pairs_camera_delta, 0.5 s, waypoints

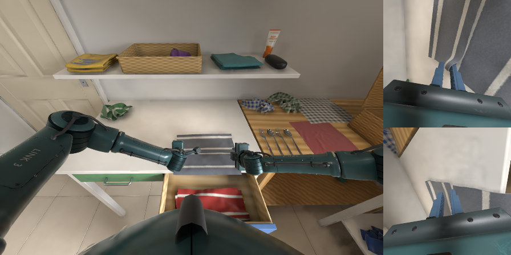R 216 121 679, 1 -2 100, 1 100 2, 16. L -60 110 689, -2 -4 100, 2 100 4, 16. Base. Head 0 43. Camera 1404, 0 -73 -68

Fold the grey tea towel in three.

R: position x=+0 y=+33 z=-50 rotation rx=+6.0 ry=+0.0 rz=+0.0 grip=+10 | L: position x=-3 y=+37 z=-53 rotation rx=+5.9 ry=+0.2 rz=+0.0 grip=+10 | base forward=+0 left=+0 turn_left=+0.0 | head pan=+0.1 tilt=-0.2
